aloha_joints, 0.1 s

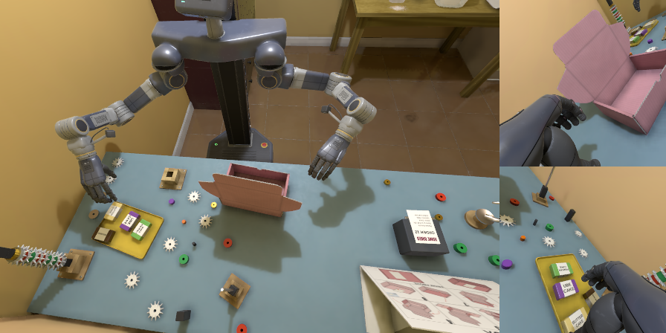R joints 57 74 -46 78 71 -85 -14, 575 -362 905, 10 4 -99, 93 36 10, 90, tips 15 -6 124, 21 98 126, 4 99 125, -13 99 122, -28 100 105. L joints 87 79 -64 87 113 -72 -41, 478 390 912, 25 -19 -95, -75 59 -31, 62, tips 15 -8 124, 21 -85 126, 4 -85 125, -13 -85 122, -28 -88 109. Torso joints 388. Base. Camera 885 207 1641, -49 -8 -87, -6 100 -6
[1.514, 1.383, -1.116, 1.521, 1.971, -1.262, -0.711, 0.64, 0.015, -0.008, 0.124, 0.021, -0.085, 0.126, 0.004, -0.085, 0.125, -0.013, -0.085, 0.122, -0.028, -0.088, 0.109, 1.001, 1.289, -0.796, 1.362, 1.244, -1.489, -0.247, 0.94, 0.015, -0.006, 0.124, 0.021, 0.098, 0.126, 0.004, 0.099, 0.125, -0.013, 0.099, 0.122, -0.028, 0.100, 0.105, 0.388, 0.000, 0.000, 0.000]

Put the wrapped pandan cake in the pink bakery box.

[1.514, 1.382, -1.115, 1.521, 1.972, -1.262, -0.712, 0.64, 0.015, -0.008, 0.124, 0.021, -0.085, 0.126, 0.004, -0.085, 0.125, -0.013, -0.085, 0.122, -0.028, -0.087, 0.109, 0.863, 1.343, -0.882, 1.328, 1.038, -1.470, 0.104, 0.95, 0.015, -0.006, 0.124, 0.021, 0.099, 0.125, 0.004, 0.100, 0.125, -0.013, 0.100, 0.122, -0.028, 0.099, 0.105, 0.388, 0.000, 0.000, 0.000]
